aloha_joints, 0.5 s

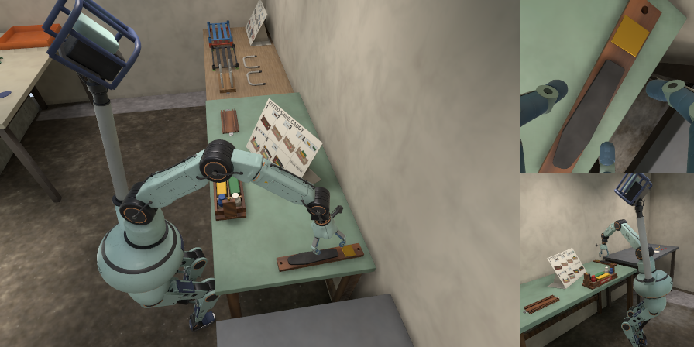R joints 34 39 72 8 45 68, 539 -375 110, 22 -14 -97, -29 -95 8, 87, tips 0 -52 146, 44 26 147, -45 26 147. Torso joints 226. Base. Camera 35 -799 1139, 31 61 -73, 89 -46 -1
[0.598, 0.689, 1.263, 0.134, 0.788, 1.194, 0.61, 0.000, -0.052, 0.146, 0.044, 0.026, 0.147, -0.045, 0.026, 0.147, 0.226, 0.000, 0.000, 0.000]

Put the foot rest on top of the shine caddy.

[0.615, 0.813, 1.112, 0.122, 0.966, 1.200, 0.61, 0.000, -0.052, 0.146, 0.045, 0.026, 0.147, -0.045, 0.026, 0.146, 0.226, 0.000, 0.000, 0.000]
